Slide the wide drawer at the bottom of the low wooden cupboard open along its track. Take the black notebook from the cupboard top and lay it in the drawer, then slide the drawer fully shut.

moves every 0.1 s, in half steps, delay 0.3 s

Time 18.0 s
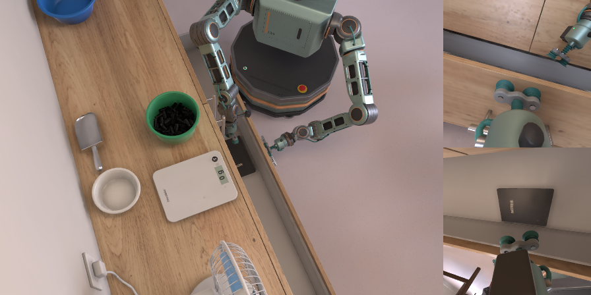C566 R521927455511595469445532577040e490821515 L557942443411511455455501589000e657884463

R513468493485502506500 L398498460
R507488496 L403500461
L403500461
L403500461
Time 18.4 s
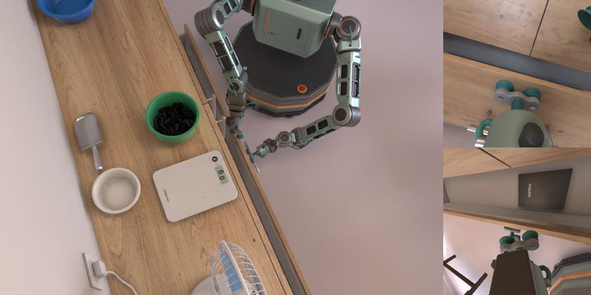C566 R525912452500586448444543571040e496808519 L533942434411511456456500590000e635886462

L404500461
L409500464
L423500469
L439500475
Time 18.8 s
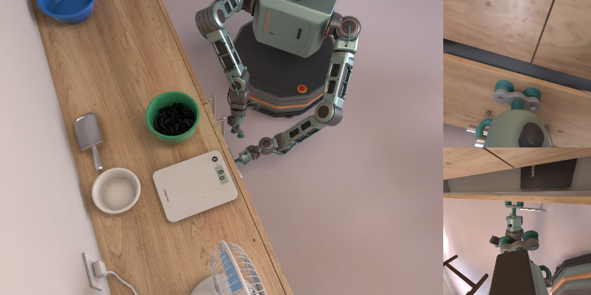C566 R525911451500586448444543571040e496808519 L512942425410511457457500590000e617890467

R498500500 L457500481500494498500
L466500485
L473500488
L475500489
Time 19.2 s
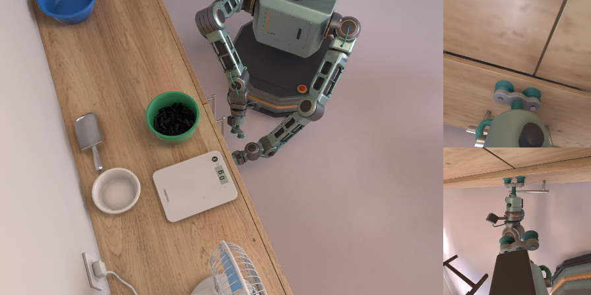C566 R525911451500586448444543571040e496808519 L500941421410511458457500590000e605893474

L479500490
hold
R500504498500500500500
R498502499
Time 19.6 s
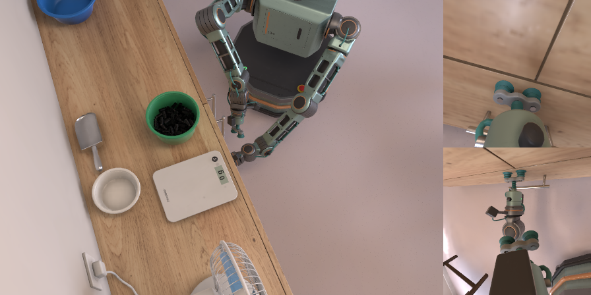C566 R526911452500585448444543571040e496808519 L497941419410511457457500590000e598896480

hold
hold
hold
hold
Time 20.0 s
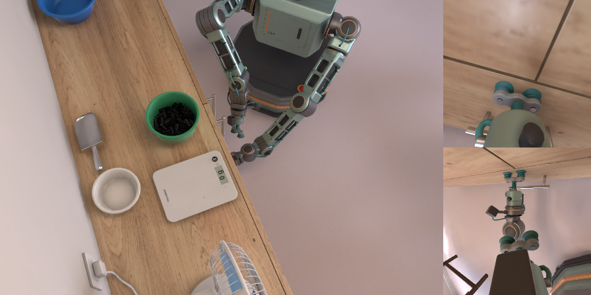C566 R525911452500585448444543571040e496808519 L497942419410511457457500590000e597896480

R501504498
R503506497
hold
R500502500
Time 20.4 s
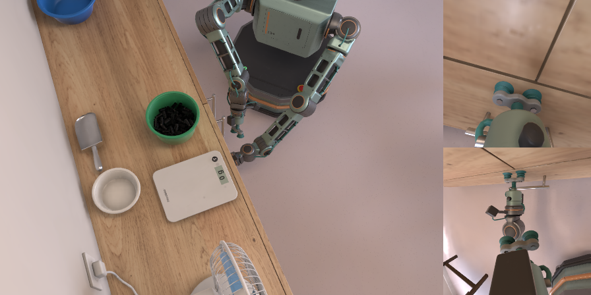C566 R525911451500585448444543571040e496808519 L496942419411511457456500590000e597896480

hold
L486498495500496498530
hold
hold
hold
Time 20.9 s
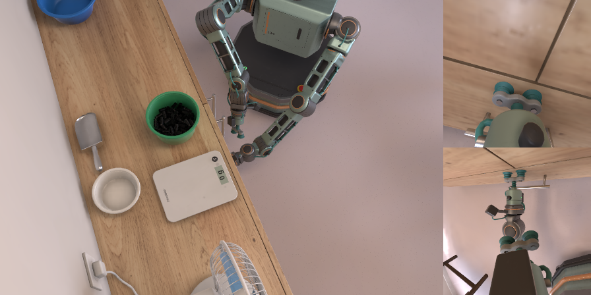C566 R525912451500585448444543571040e496808519 L496942419411511457456500590000e597896480

hold
L491498498
R498500500 L496498499
L510498506
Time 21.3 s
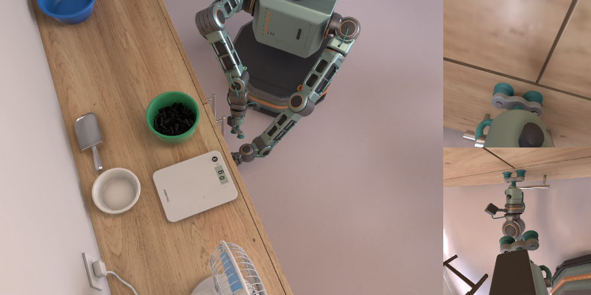C566 R525912451500585448444543571040e496808519 L495942418411512456456500590040e595896481

R500500500 L530496514
L555492522501500496500
L574486528504500493500
L581468530508500484500
